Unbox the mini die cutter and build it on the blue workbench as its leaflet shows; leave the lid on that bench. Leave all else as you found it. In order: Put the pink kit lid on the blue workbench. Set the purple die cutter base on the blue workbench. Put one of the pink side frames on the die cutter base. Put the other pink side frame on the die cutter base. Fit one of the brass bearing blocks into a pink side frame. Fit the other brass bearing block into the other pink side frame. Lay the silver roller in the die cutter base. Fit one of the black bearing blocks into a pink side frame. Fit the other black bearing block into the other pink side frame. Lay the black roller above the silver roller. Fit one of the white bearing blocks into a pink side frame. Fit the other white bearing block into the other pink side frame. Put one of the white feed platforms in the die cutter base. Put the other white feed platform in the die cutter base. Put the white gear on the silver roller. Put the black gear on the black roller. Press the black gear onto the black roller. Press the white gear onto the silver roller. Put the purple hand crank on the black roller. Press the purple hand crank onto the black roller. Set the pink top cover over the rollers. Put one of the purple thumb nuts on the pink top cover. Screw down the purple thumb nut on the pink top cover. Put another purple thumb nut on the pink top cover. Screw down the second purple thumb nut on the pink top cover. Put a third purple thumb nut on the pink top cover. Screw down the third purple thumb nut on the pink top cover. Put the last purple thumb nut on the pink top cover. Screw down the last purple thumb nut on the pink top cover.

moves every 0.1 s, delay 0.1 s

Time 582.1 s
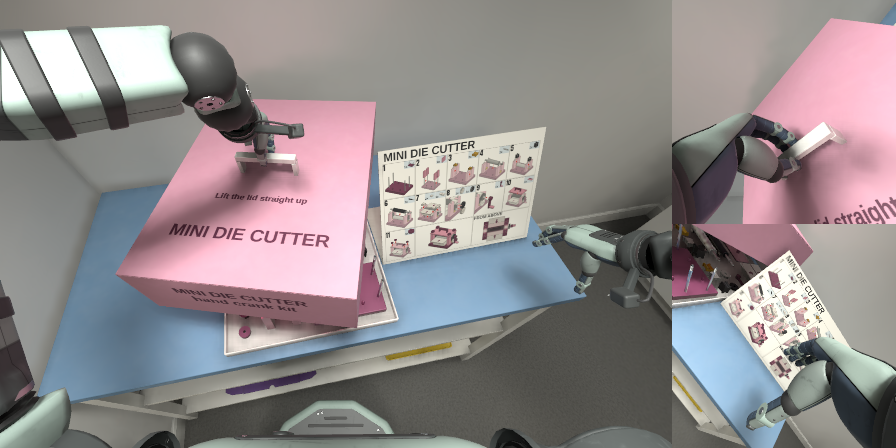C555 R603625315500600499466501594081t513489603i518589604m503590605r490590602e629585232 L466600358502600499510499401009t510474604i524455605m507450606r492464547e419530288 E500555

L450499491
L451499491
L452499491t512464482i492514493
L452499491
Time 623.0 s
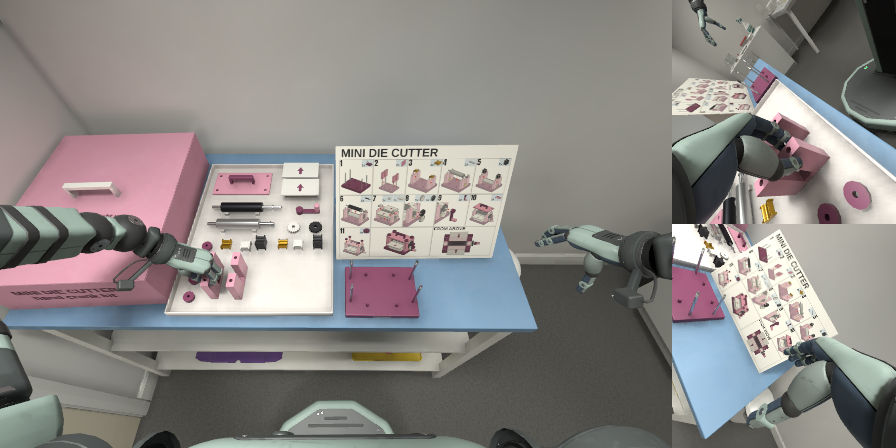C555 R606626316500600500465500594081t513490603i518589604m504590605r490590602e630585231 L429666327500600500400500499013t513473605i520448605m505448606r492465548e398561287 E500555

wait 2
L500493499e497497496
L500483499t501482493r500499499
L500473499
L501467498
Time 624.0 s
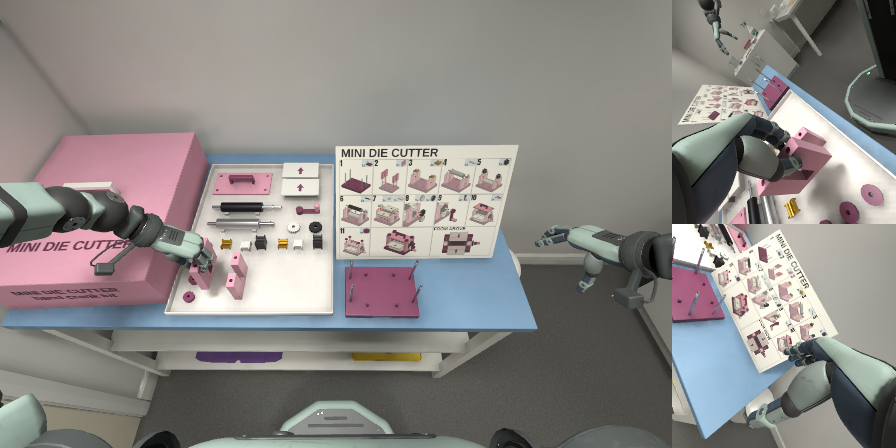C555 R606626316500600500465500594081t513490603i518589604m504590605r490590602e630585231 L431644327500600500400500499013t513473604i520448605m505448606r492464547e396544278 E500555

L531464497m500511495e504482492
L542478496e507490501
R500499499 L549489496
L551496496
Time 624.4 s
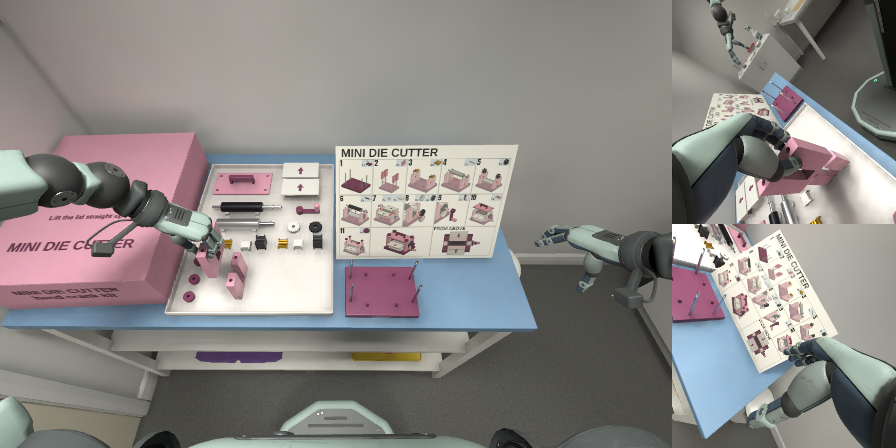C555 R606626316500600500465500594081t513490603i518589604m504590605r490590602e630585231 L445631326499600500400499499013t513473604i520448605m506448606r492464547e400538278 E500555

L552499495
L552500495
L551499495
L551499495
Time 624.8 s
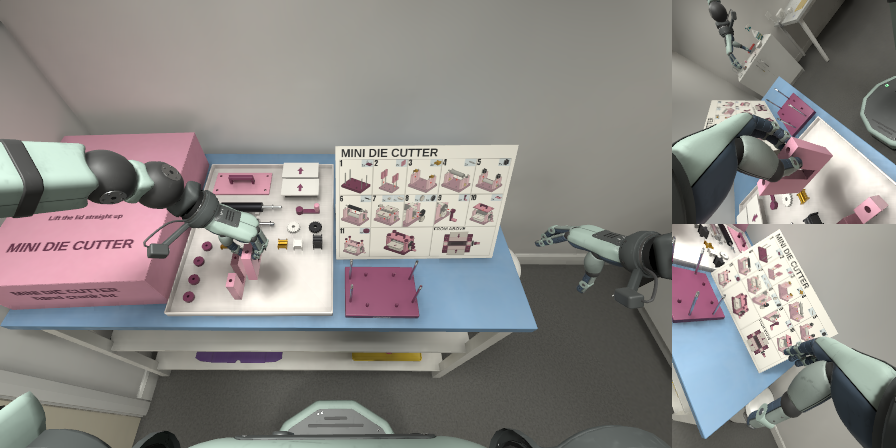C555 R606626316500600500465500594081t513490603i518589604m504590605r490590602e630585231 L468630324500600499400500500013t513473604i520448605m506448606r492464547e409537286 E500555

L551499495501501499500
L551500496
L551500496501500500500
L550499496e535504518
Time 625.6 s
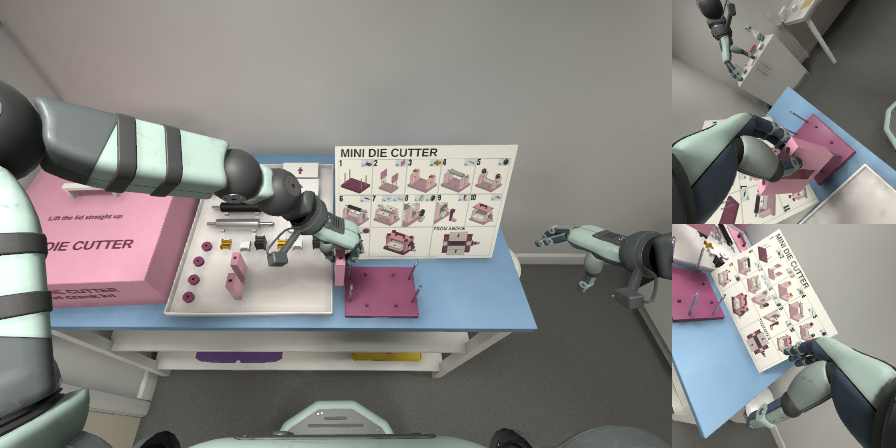C555 R605626316500600500465500594081t513490603i518589604m504590605r490590602e629585231 L511630321500600500400500500013t513473604i520448605m506448606r492464547e436538300 E500555

R498498499501500499500 L504511499
hold
hold
hold
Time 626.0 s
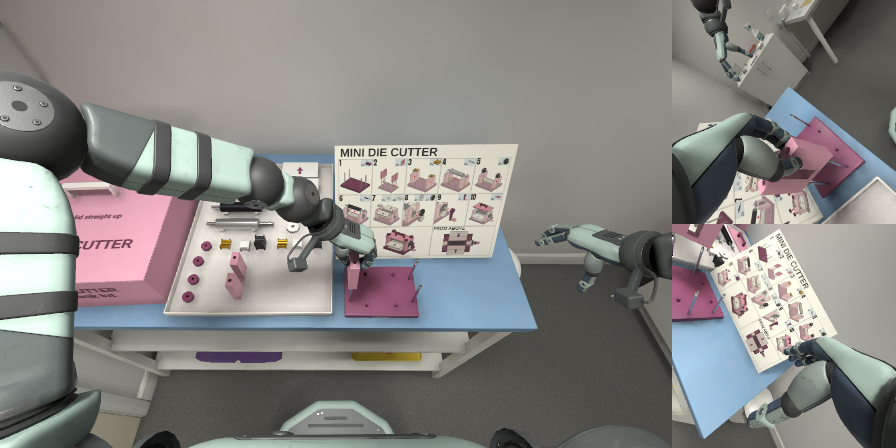C555 R605625316501600501465500594081t513490603i518589604m504590605r490590602e629585231 L514634321500600500400500500013t513473604i520448605m506448606r492464547e438540301 E500555

Lt502482494m499512494
hold
hold
hold
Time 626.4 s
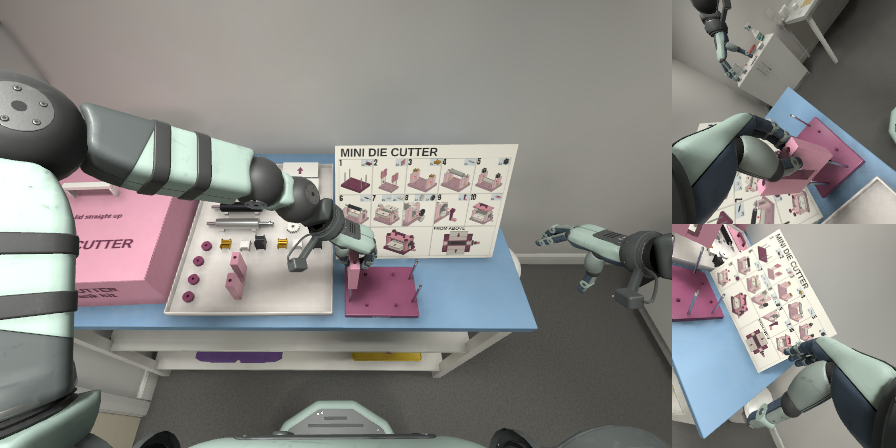C555 R605625316501600501465500594081t513490603i518589604m504590605r490590602e629585231 L514634321500600500400500500013t513474605i520448605m506449606r492464547e438540301 E500555

hold
hold
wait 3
L499500499501501500500
L498502498502502500500
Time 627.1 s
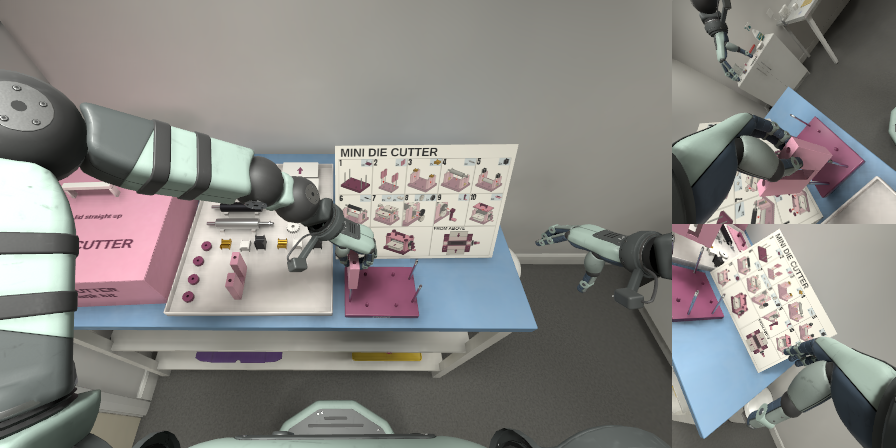C555 R605625316501600501465500594081t513490603i518589604m504590605r490590602e629585231 L514634321500600500400500501013t513474605i520448605m506449605r492464547e438540301 E500555

L498504497503502499500
L498504497504502499500
L497504497504501499500
L498504497503501499500
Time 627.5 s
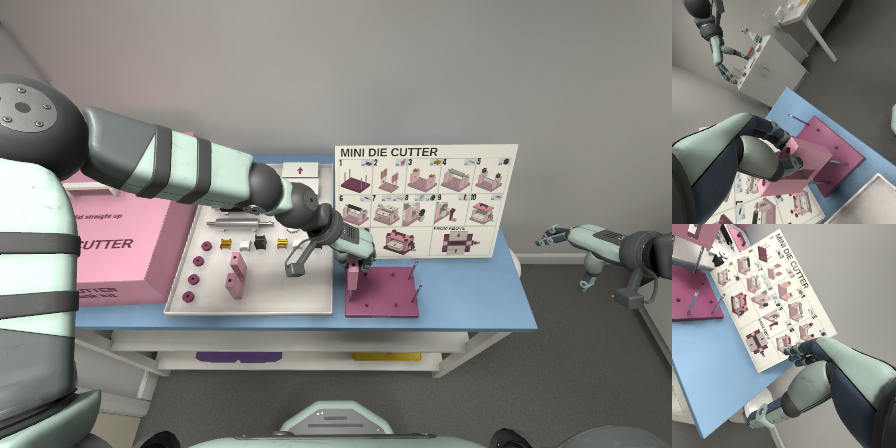C555 R605625316501600501465500594081t513490603i518589604m504590605r490590602e629585231 L513636320501600506400501503013t513474605i520448605m506449605r492464547e438541302 E500555

L498504497
L499504499501501500500
L499504499
L499504499
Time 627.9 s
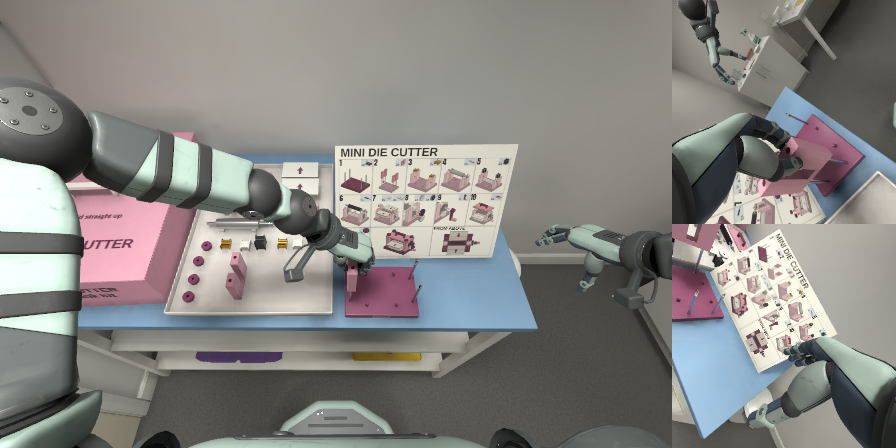C555 R605625316501600501465500594081t513490603i518589604m504590605r490590602e629585231 L513638320502600507400501504013t513474605i520448605m506449605r492464547e438542302 E500555

L499503499
hold
hold
hold
L499507499
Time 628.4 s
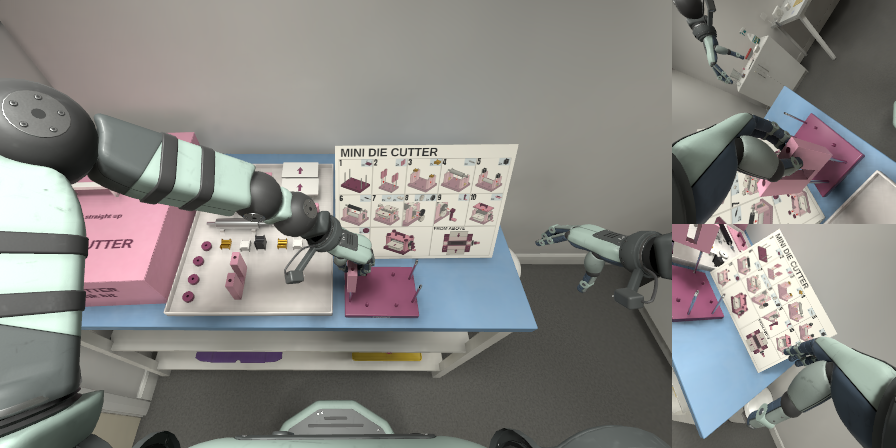C555 R605625316501600501465500594081t513490603i518589604m504590605r490590602e629585231 L513639320502600507400501504013t513474605i520448605m506449605r492464547e438543303 E500555

L499515499
L499519499
L498519499
L498519499
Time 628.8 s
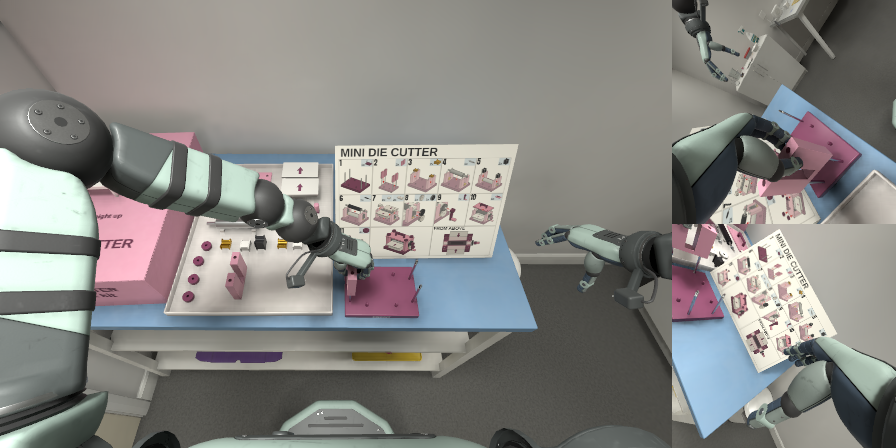C555 R605625316501600501465500594081t513490603i518589604m504590605r490590602e629585231 L513646320502600507400501504013t513474605i520448605m506449605r492464547e440548305 E500555

L499519499
L499519499500499500500
L499519499
L498517499
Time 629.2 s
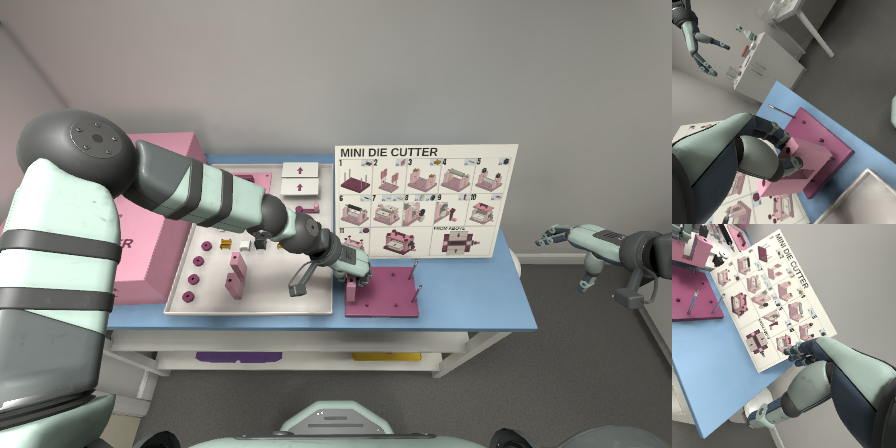C555 R605625316501600501465500594081t513490603i518589604m504590605r490590602e629585231 L513654320502600506400501504013t514474605i520448605m506449605r492464547e441555307 E500555

L498516499
L498513499
L498509499
L498504499e498507501
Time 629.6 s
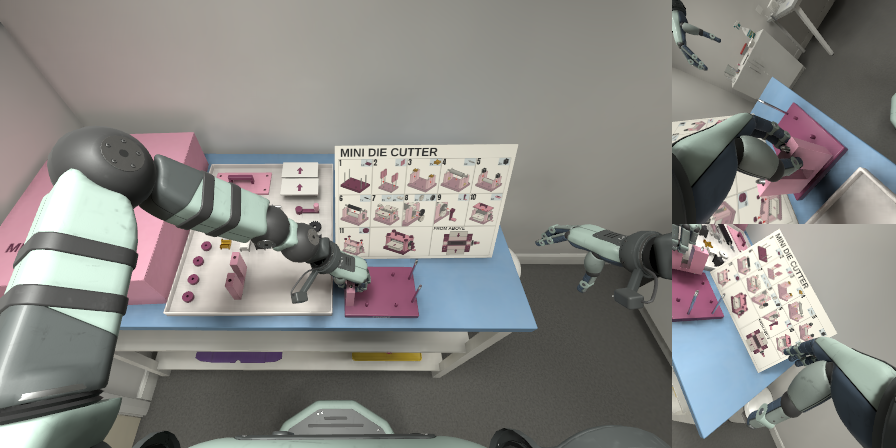C555 R605626316501600501465500594081t513490603i518589604m504590605r490590602e629585231 L513661320502600506400501503013t514474605i520448605m506449605r492464547e442559308 E500555

hold
hold
L499499499
hold
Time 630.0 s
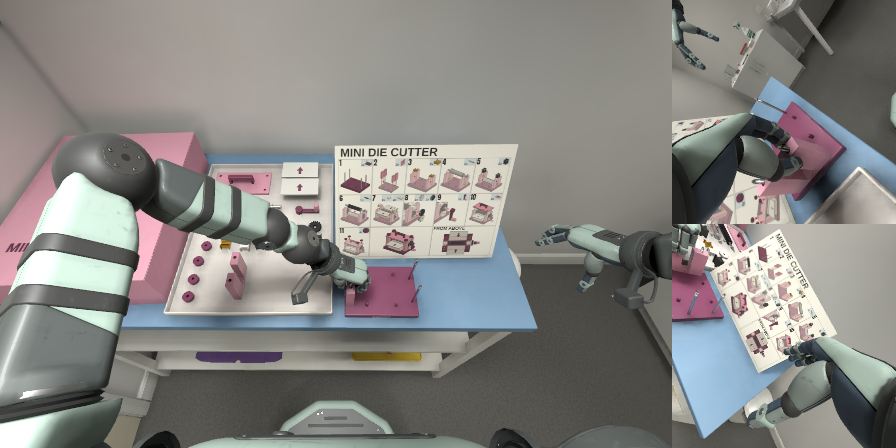C555 R605625316501600501465500594081t513490603i518589604m504590605r490590602e629585231 L513661320502600507400501503013t513474605i520448605m506449605r492464547e442560308 E500555

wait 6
Li499507498m498512494
Lt501489497i499504499m499507497
Lt500498500i500501500m500501500
Lt500501500i500499500m501500500
Lm501499500
Lt500501500i500499500
Li500499500m500499500
Lt500503500i500496500m500497500
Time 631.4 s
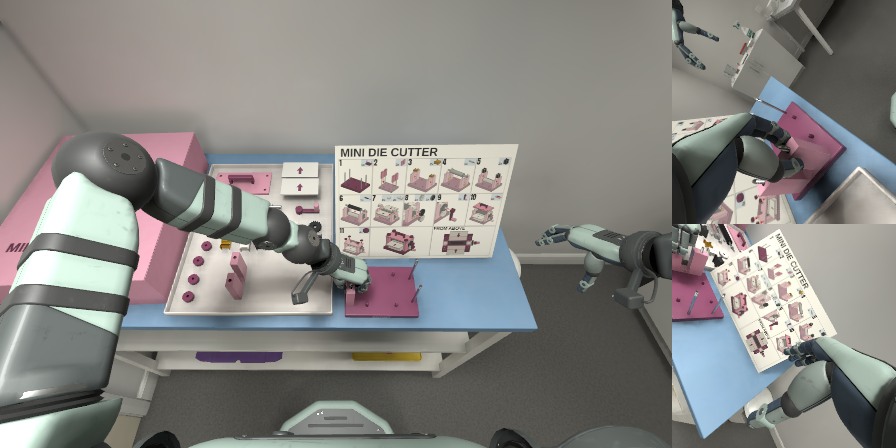C555 R605625316501600501465500594081t513490603i518589604m504590605r490590602e629585231 L513661320501600507400501503017t513476605i520446605m506446606r492464547e442560308 E500555

Lm500496499
Li500498500r500500501
Lr500501504
L499496499i500501500m499500500r500502505
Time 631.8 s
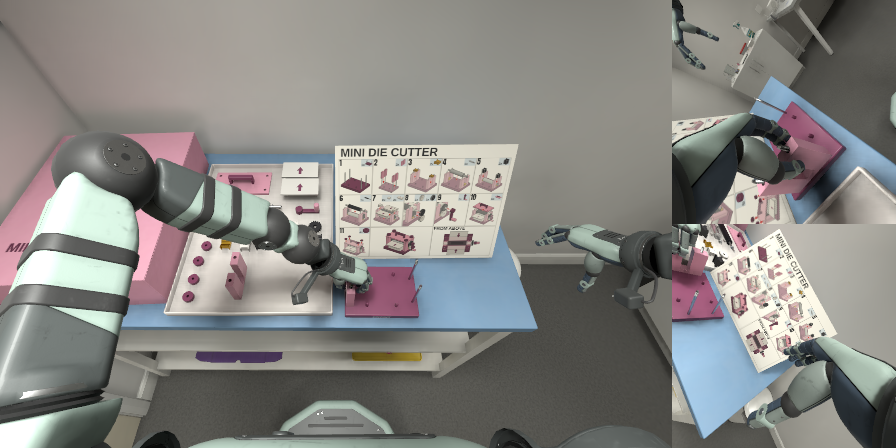C555 R605625316501600501465500594081t513490603i518589604m504590605r490590602e629585231 L513661320501600507400501503023t513478605i520443605m506443605r492464548e442560308 E500555

L499486499r500502506
L499478499
L499476498t499500500r500500503
L499480498r500500502
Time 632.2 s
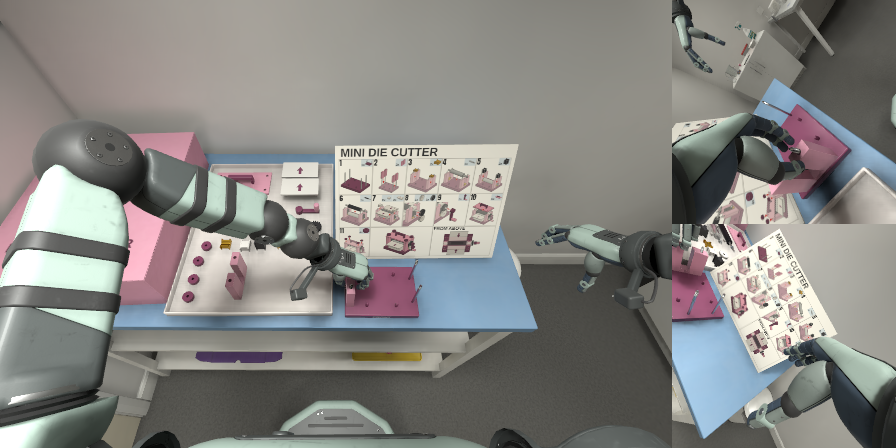C555 R605625316501600501465500594081t513490603i518589604m504590605r490590602e629585231 L513654320501600507400501503023t513478605i520444605m505443605r492466554e441554307 E500555

hold
L499497499
hold
hold
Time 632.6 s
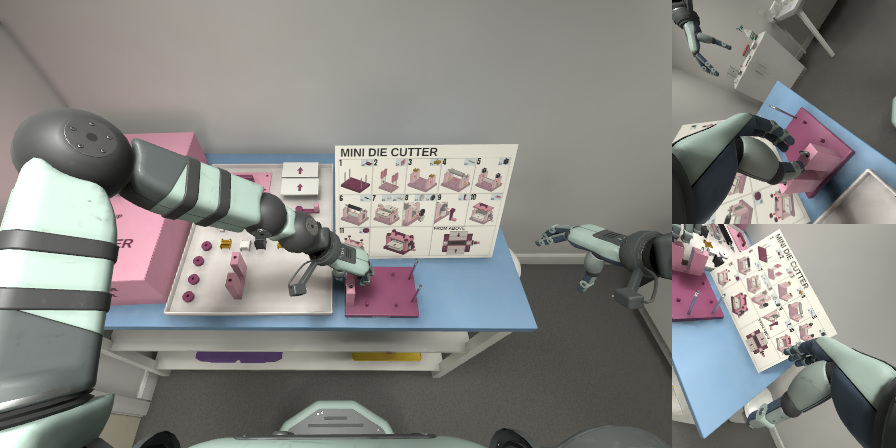C555 R605625316501600501465500594081t513490603i518589604m504590605r490590602e629585231 L513651320501600507400501503023t512478605i520444605m505443605r492466555e440552306 E500555

hold
hold
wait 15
L493491500t500502500i500498500m500498500
L485484500i500497500m500497500
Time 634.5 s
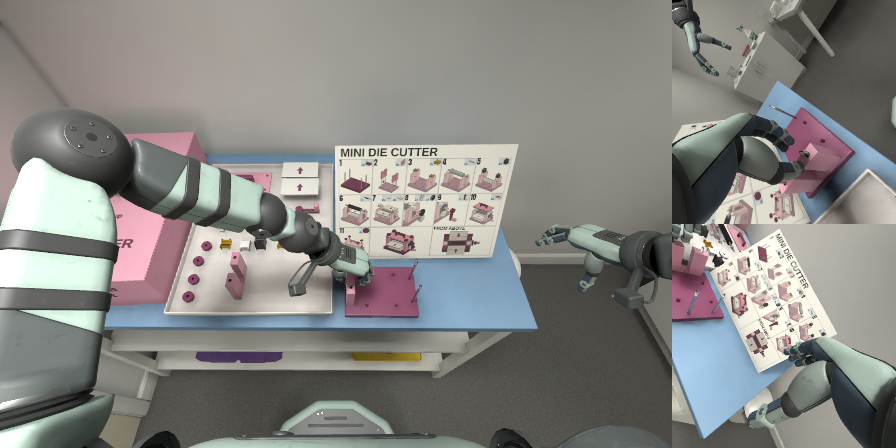C555 R605625316501600501465500594081t513490603i518589604m504590605r490590602e629585231 L513651320501600507400501504023t512478605i520444605m505443605r492466555e439551306 E500555

L471486501499499500500t500502500
L459493502498499500500
L452497504e463497488
L450498505499499500500
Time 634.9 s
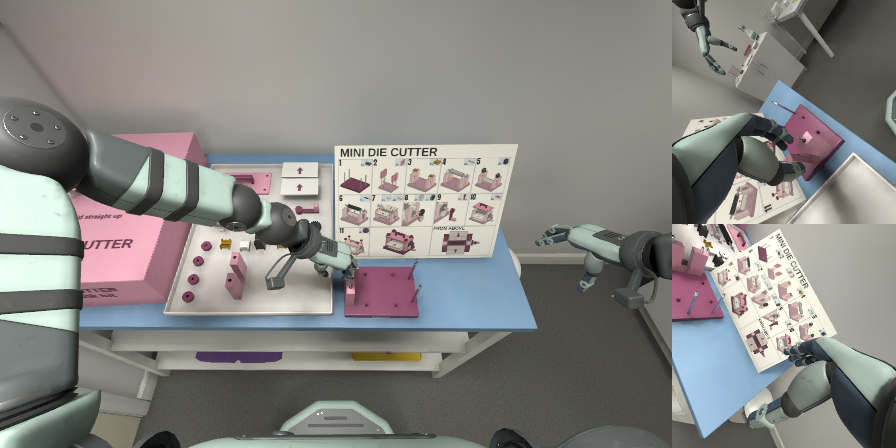C555 R605625316501600501465500594081t513490603i518589604m504590605r490590602e629585231 L499646321501600505400501503028t512480605i520441605m505440605r492466555e426547301 E500555

L450499504498499500500
L451500503498499500500
L450501503
L450501504499499501500
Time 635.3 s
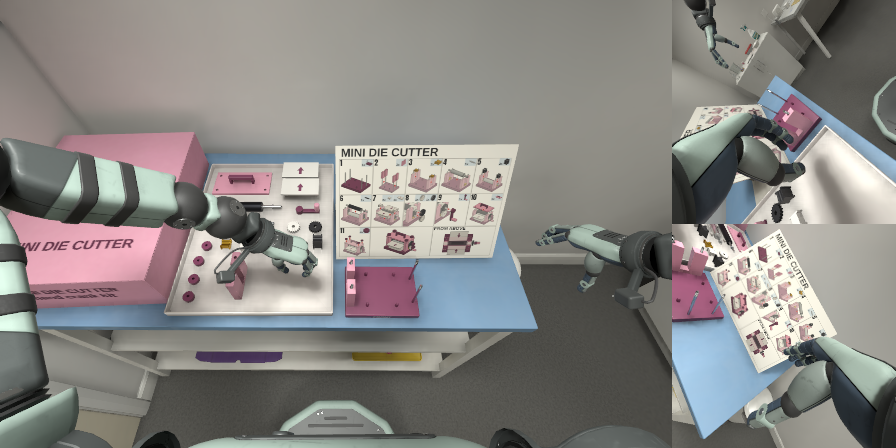C555 R606625316501600501465500594081t513490603i518589604m504590605r490590602e630585231 L478646323501600503400501501028t512481605i520441605m505440605r492466555e413546294 E500555

L450504504498499501500
L451508504498499500500
L454511504
L458512504499499500500e486511493
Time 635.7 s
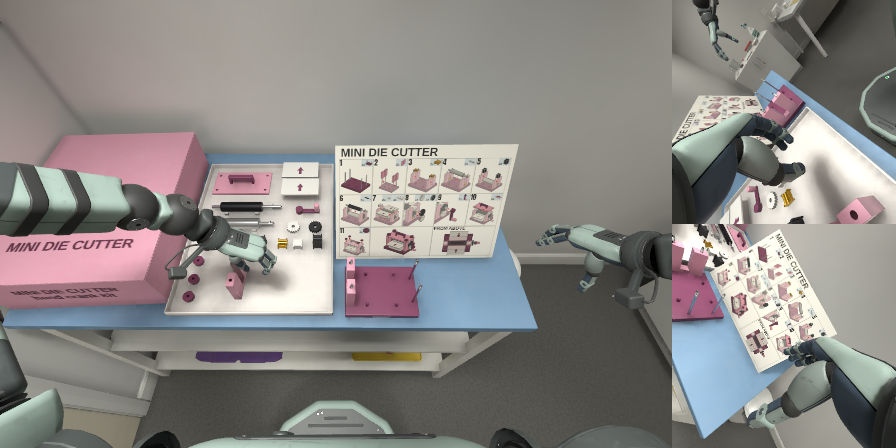C555 R606625316501600501465500594081t513490603i518589604m504590605r490590602e630585231 L457649326501600501400501500028t512481605i520441605m505440605r492466555e405548289 E500555

L467510502e489510495
L477507501499500501500e494506497
L488503500
hold
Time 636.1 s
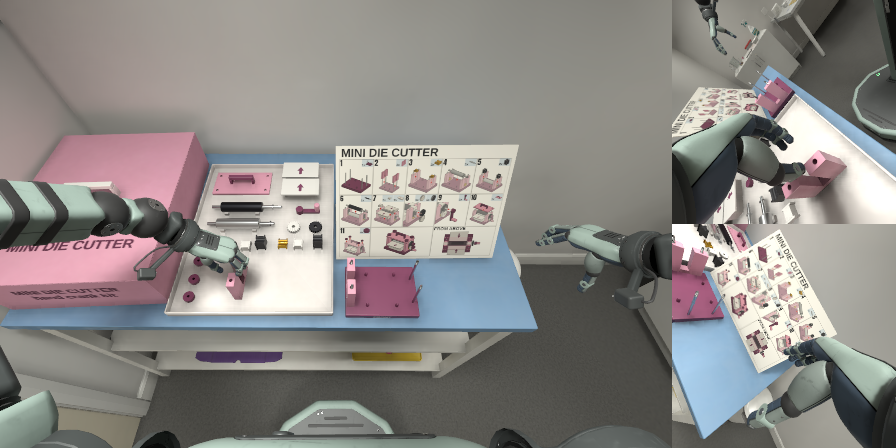C555 R606625316501600501465500594081t513490603i518589604m504590605r490590602e630585231 L445653327500600500400500499028t512481605i520441605m505440605r492466555e402551287 E500555

hold
hold
hold
hold
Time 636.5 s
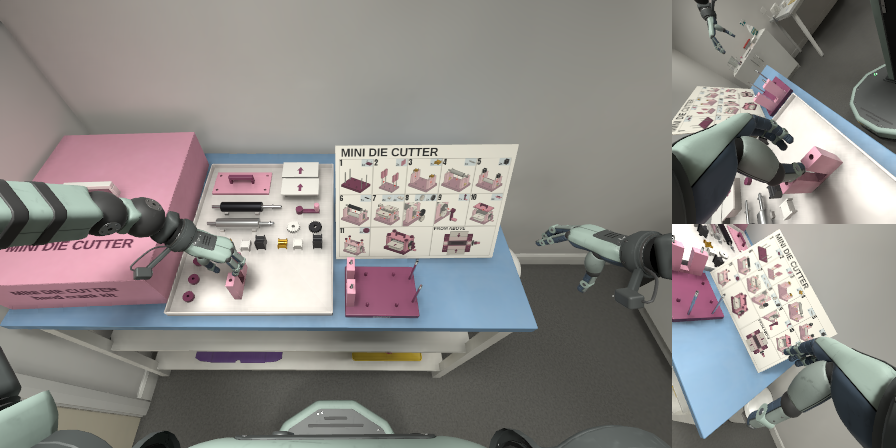C555 R606625316501600501465500594081t513490603i518589604m504590605r490590602e630585231 L444653327500600500400500499028t512481605i520441605m505440605r492466555e402551287 E500555

hold
L500499500
hold
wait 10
L499509498
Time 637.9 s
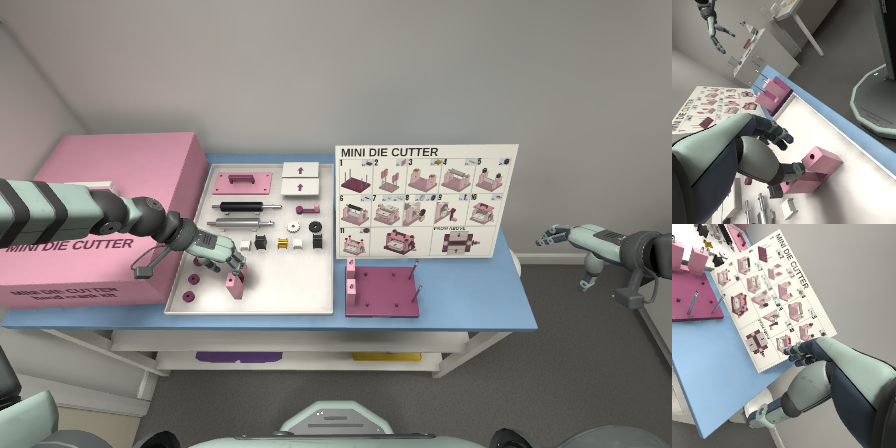C555 R606625316501600501465500594081t513490603i518589604m504590605r490590602e630585231 L445653327500600500400500499028t512481605i520441605m505440605r492466555e402551287 E500555

L499519498
L499522498
L499520499501500499500
L499517499
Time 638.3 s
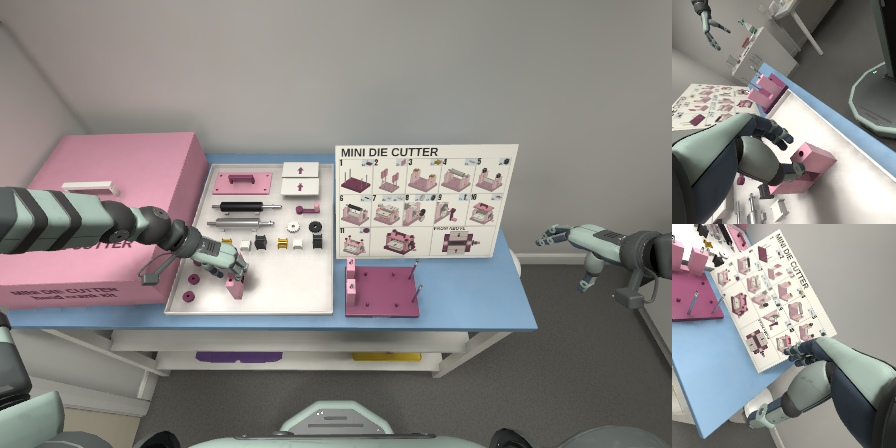C555 R606625316501600501465500594081t513490603i518589604m504590605r490590602e630585231 L445662327501600500400501499028t512481605i520441605m505440605r492466555e403557290 E500555

L499515499
L500509498
hold
hold
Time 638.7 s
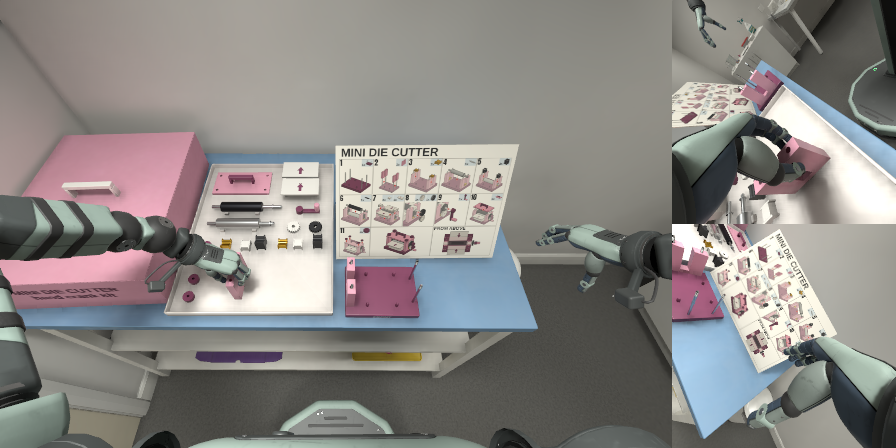C555 R606625316501600501465500594081t513490603i518589604m504590605r490590602e630585231 L444666327501600500400501499028t512481605i520441605m505440605r492466555e403560291 E500555

Lt500496500i500501500m500502500
Lt500493500i500505500m500505500
hold
Lt500494500i500505500m500505500
Lt500494500i500505500m500505500
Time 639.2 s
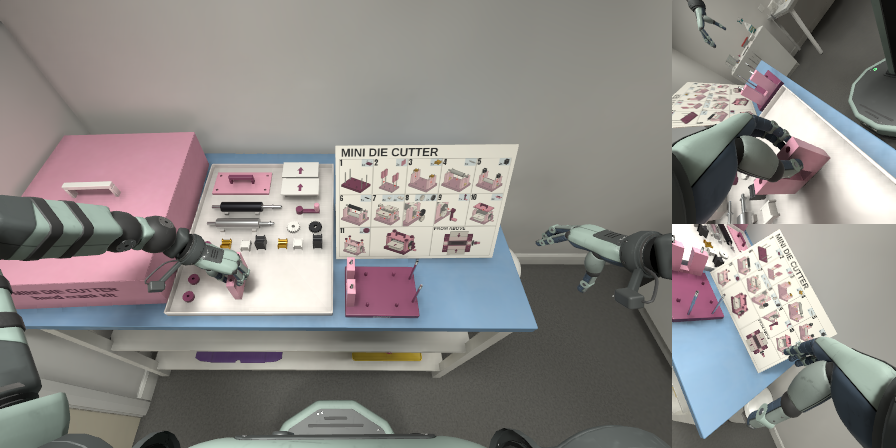C555 R606625316501600501465500594081t513490603i518589604m504590605r490590602e630585231 L444666327501600500400501499017t512474605i520445605m505445605r492466555e403560291 E500555

Lt500499499i500505500m500505500
Lt501495498i499502499m500502499
L499500499t502487495i499504498m500504497r500500499
Lt502479493i498506498m499506497r500500497
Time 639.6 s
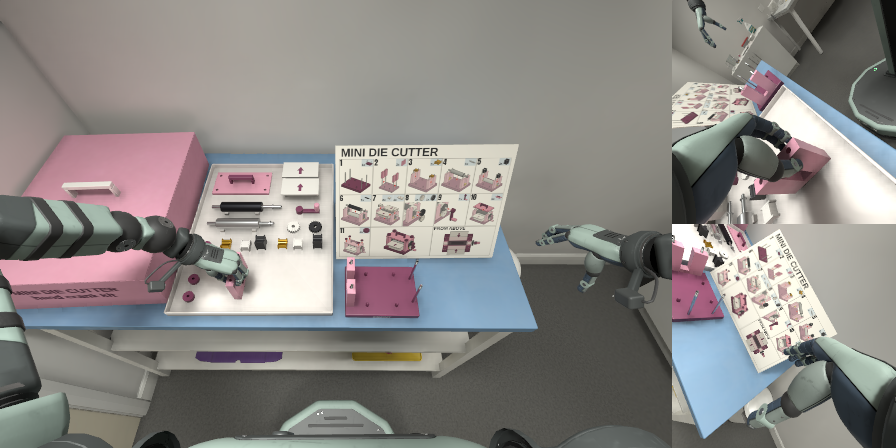C555 R606625316501600501465500594081t513490603i518589604m504590605r490590602e630585231 L444666327501600500400501499015t512474605i520447605m506447605r492466555e403560291 E500555

Lt502480493i499508498m499508497
Li499509497
Lt502483494m500509496r500500498
Lr500500498
